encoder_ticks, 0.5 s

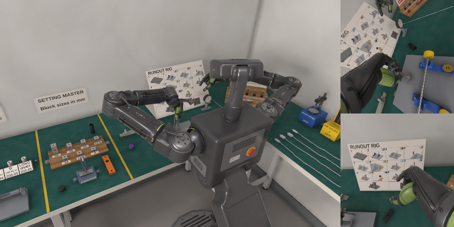R joints 105 75 -94 118 78 -48 80, 501 -228 201, 17 62 -76, 96 -27 0, 33, tips 15 14 124, 15 80 126, 6 43 74, -10 40 66, -21 39 59. L joints 108 33 -104 121 74 -52 50, 408 1 109, -1 0 -100, -67 74 1, 7, tips 15 -36 124, 24 -58 126, 6 -58 125, -10 -40 59, -21 -40 54. Torso joints 368. Base. Camera -510 584 882, 71 -41 -57, -49 -87 2
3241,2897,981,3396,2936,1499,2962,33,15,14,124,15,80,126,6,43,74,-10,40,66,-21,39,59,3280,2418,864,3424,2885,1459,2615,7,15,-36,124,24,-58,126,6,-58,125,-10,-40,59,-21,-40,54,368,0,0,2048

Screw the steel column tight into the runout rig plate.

3241,2899,981,3397,2936,1499,2962,33,15,14,124,15,80,125,6,43,74,-10,40,66,-21,39,59,3168,2428,969,3252,3308,1443,1776,0,17,-53,118,22,-48,123,6,-51,122,-11,-42,56,-21,-41,52,369,0,0,2048
